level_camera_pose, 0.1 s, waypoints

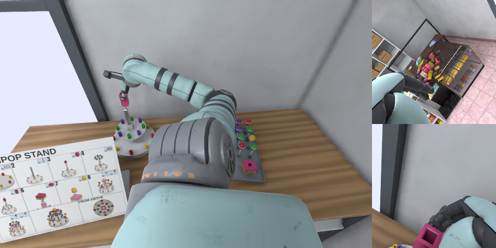R -250 431 618, -42 90 -7, -9 4 100, 21, tips 13 22 104, 20 56 105, 6 56 105. L -447 112 -336, 0 100 0, 100 0 -9, 81, tips 13 10 103, 18 -89 104, 3 -90 105. Base. Head -85 44. Camera 718, 0 69 72, 100 0 0
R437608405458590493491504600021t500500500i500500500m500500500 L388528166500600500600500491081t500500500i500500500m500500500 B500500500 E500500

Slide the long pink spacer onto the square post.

R435609407458590492490504599007t501512497i499494498m500493498 B500500501 E502499
